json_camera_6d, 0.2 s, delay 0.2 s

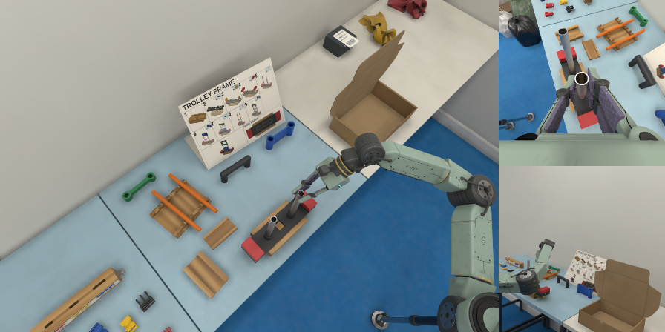R 165 90 963, -67 56 48, -38 -82 42, 19. Base. Camera 1142, 3 -46 -89
{"arm": {"position": [0.165, 0.090, 0.963], "rotation": [-0.632, -0.098, -0.769, -0.381, -0.824, 0.419], "gripper": 0.019}, "base": [0.000, 0.000, 0.000]}

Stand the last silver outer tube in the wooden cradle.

{"arm": {"position": [0.164, 0.094, 0.971], "rotation": [-0.632, -0.099, -0.769, -0.382, -0.823, 0.420], "gripper": 0.009}, "base": [0.000, 0.000, 0.000]}
